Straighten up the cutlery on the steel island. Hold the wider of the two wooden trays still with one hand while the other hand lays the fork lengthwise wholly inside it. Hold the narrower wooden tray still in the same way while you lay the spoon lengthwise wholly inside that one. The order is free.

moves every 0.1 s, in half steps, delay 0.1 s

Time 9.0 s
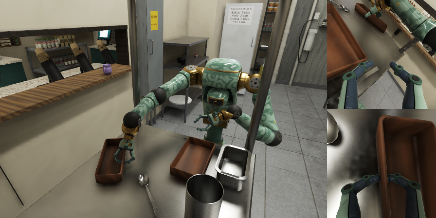C526 R462628392481586453403476493002t500494584i500507584e493590471 L538611437407534491473448581026t500519596i500482596e631630445

R507498496494512500500
R510498492491518502500
R511498490489524501500
R512496487487528501500
R512496487487528501500
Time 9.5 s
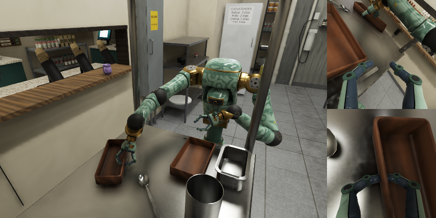C526 R463628388472583451404476513002t500494583i500507584e494591470 L538611437407534491473448581026t500519596i500482596e631630445

R512496487487526503500
R511498490489522503500
R507498496493516502500
R504498499495510503500
R504496501
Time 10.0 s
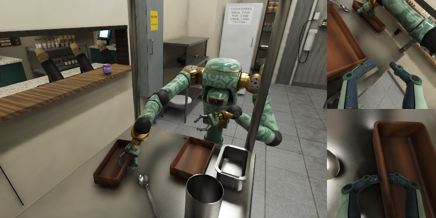C526 R465628385463578450408476531001t500494583i500507585e496591469 L538611437407534491473448581026t500519596i500482596e631630445

hold
hold
hold
R503498505500506500500
R503498505500510500500
R503496505500514500500
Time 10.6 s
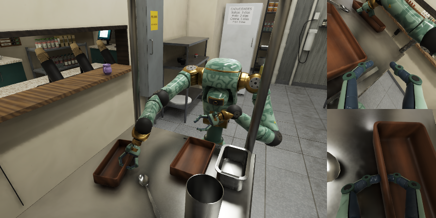C526 R465628385461578451409476534001t500494583i500507585e497591468 L538611437407534491473448581026t500519596i500482596e631630445

R503496505500516500500
R503496505499512502500
R505498505499508502500
R503498505
hold
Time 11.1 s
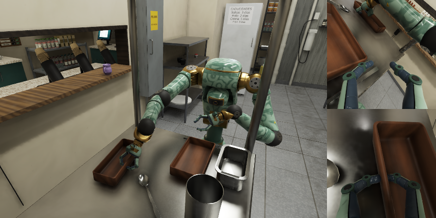C526 R465628386456578455413475543001t500494583i500507585e499591467 L538611437407534491473448581026t500519596i500482596e631630445

hold
Rt500509494i500484487
Rt500507496i500487491
Rt500503498i500495497
Rt500499500i500501500
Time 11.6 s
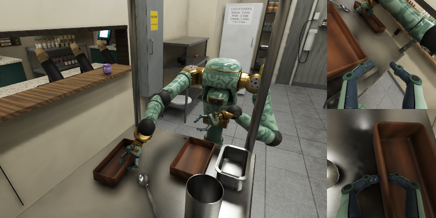C526 R465628385456578455413475543002t500494584i500507585e499591467 L538611437407534491473448581026t500519596i500482596e631630445

Rt500497500i500503500
Rt500495500i500505500
Rt500483500i500517499
Rt500477503i500524503
Rt500479504i500520503
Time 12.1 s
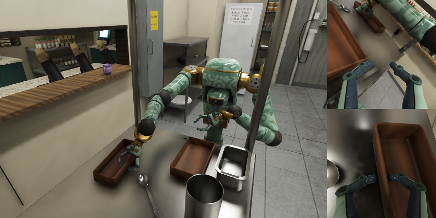C526 R465628385455577455413475543030t500479585i500520586e499591467 L538611437407534491473448581026t500519596i500482596e631630445

Rt500488503
hold
Rt500499500
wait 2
R503490505
R503480503498500499500
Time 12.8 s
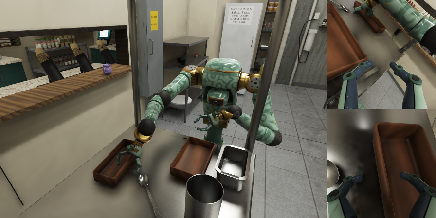C526 R465628385455577455413475543054t500467588i500532588e499591467 L538611437407534491473448581026t500519596i500482596e631630445

R509468498495496497500
R518462494493490496500
R526472486487482495500
R534488480484478492500
R539500477482476489500
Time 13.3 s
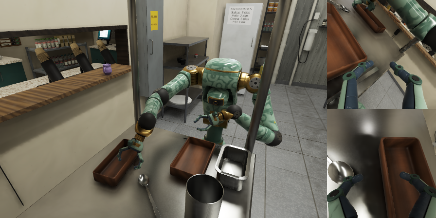C526 R469621382463575446409481536054t500467588i500532588e496590469 L538611437407534491473448581026t500519596i500482596e631630445

R539506477480474489500
R540506475480474491500
R537506477480474491500
R535504478482476491500
R531504483486480492500
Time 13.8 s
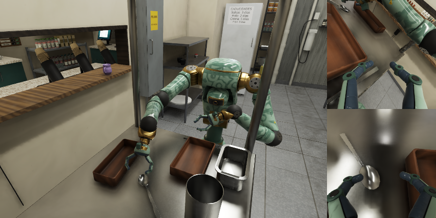C526 R479623375485567427401495516054t500467588i500532588e497594469 L538611437407534491473448581026t500519596i500482596e631630445

R523504490489486495500
R516502494493492496500
R509500498497496497500
hold
hold
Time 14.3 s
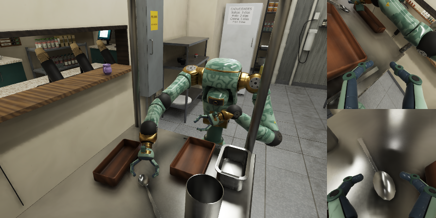C526 R484624372495562421400500507054t500467588i500532588e499595468 L538611437407534491473448581026t500519596i500482596e631630445

hold
hold
Re507506496
Re514512493
Re519516492
Re521516491
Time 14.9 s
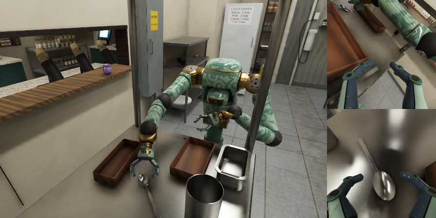C526 R484624372495562421400500507054t500467588i500532588e500597468 L538611437407534491473448581026t500519596i500482596e631631445

Re521514491
Re521512491
Re521510489
hold
hold
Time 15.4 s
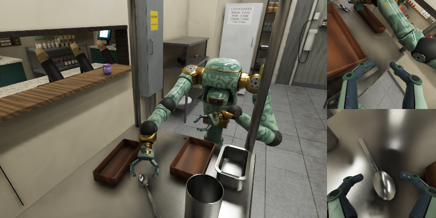C526 R484624372495562421400500507054t500467588i500532588e505601466 L538611437407534491473448581026t500519596i500482596e631630445

R501496504
hold
hold
R500516506t500502498i500496497
R500532508t500502500i500497500
R500534508t500507499i500489499
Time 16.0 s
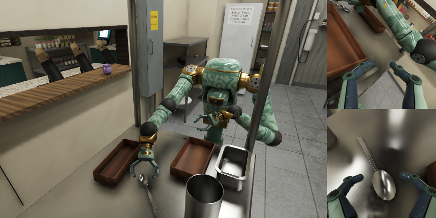C526 R484626372495562422400500507051t500468587i500530587e505602466 L538611437407534491473448581026t500519596i500482596e631630445

R500526506t500502499i500498500
R502522507t500505499i500490497
R503520505t500498499i500503499
Rt500501500i500498499
Rt500498500i500506500
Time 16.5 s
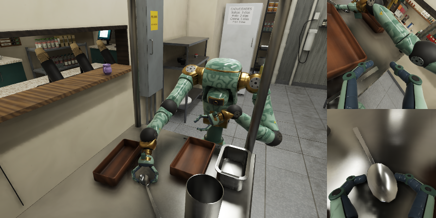C526 R484632372495561421400500507040t500473585i500523585e507603466 L539611438407534491473448581026t500519596i500482596e631630445

R500510506t500497500i500507500
Ri500508501
Rt500496500i500508501
hold
Ri500507502
Rt500504501i500498501
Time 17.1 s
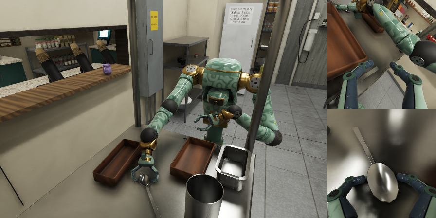C526 R484632372495561421400500507044t500471584i500526584e507603466 L539611437407534491473448581026t500519596i500482596e631630445

Rt500507501i500496501
Ri500495501
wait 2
Ri500495500
Rt500499500i500498500
Rt500502499i500492498
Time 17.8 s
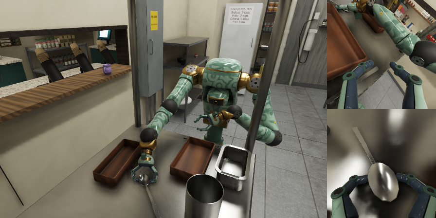C526 R484632372495561421400500507037t500477584i500524584e507603466 L538611437407534491473448581026t500519596i500482596e631630445

Rt500506498i500488496
Rt500507499i500486496
Rt500508499
Rt500508499i500494499
Rt500507499i500495499
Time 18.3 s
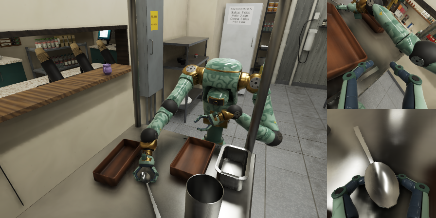C526 R484632372495561421400500507019t500482582i500512581e507603466 L539611437407534491473448581026t500519596i500482596e631630445

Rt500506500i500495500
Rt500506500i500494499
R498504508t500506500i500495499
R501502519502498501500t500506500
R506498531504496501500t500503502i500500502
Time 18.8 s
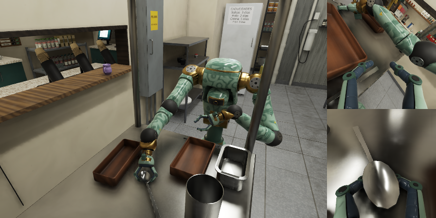C526 R484633373495562422400500506002t500491580i500505580e506605468 L538611437407534491473448581026t500519596i500482596e631630445

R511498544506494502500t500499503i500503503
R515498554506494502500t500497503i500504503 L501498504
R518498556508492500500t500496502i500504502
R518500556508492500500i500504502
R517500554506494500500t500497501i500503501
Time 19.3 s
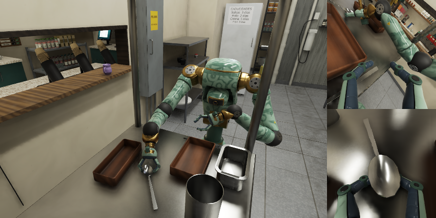C526 R488632386499566425400499500008t500490582i500509583e500614480 L538611438407534491473448581026t500519596i500482596e631630445

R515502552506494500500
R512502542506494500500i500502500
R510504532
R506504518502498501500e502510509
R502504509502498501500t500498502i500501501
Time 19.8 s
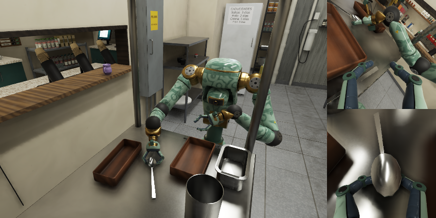C526 R490632395502569428400499497012t500489582i500511583e497617487 L538611438407534491473448581026t500519596i500482596e631630445

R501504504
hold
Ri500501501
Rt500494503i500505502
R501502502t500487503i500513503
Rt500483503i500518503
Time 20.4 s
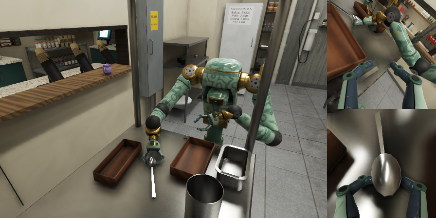C526 R490632395503569428400499496016t500486583i500513584e497618487 L538611438407534491473448581026t500519596i500482596e631631445

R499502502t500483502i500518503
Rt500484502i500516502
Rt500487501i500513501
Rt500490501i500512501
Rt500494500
